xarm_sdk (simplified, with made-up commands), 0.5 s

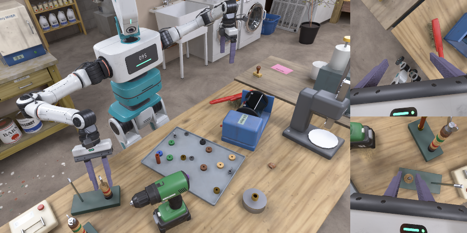R 482 -517 104, 36 -23 -91, -54 -84 0, 41. L 387 399 230, 0 0 -100, 83 -56 0, 128. Base. Camera 1075 -649 832, -58 51 -64, 71 70 -9
right.set_servo_cartesian([482.0, -517.0, 103.9, -179.8, -25.0, -33.1])
right.set_gripper_position(272)
left.set_servo_cartesian([387.3, 398.6, 230.1, 179.9, 0.0, 56.1])
left.set_gripper_position(850)
base.move(0.0, 0.0, 0.0)

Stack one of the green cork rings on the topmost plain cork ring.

right.set_servo_cartesian([474.4, -486.5, 179.7, -179.7, -25.1, -34.1])
base.move(-0.1, 0.0, 0.0)
